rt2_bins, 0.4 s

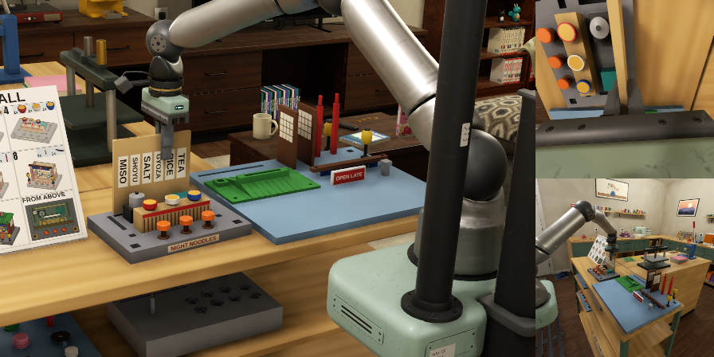R 598 272 138, 1 3 -100, 100 6 1, 8. Base. Camera -898 950 701, 80 -49 -35, -51 -86 4

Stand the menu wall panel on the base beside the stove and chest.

0 128 126 125 127 128 128 254 128 128 128
